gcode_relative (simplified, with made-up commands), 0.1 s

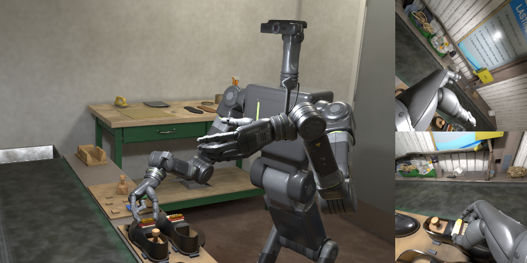R 554 -99 94, 20 65 -73, 96 -29 0, 25, tips 15 20 124, 16 73 126, 6 45 63, -10 43 56, -22 42 51. L 589 212 445, 24 -96 -12, -92 -26 29, 96, tips 15 12 123, 21 -106 124, 4 -106 125, -13 -107 122, -28 -104 102. Base. Camera 1312 908 688, -67 -70 -24, -73 68 4

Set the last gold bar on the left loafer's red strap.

T1 G91 G1 X-0.2 Y0.2 Z-1.4 A0.0 B0.0 C0.0 S9.6
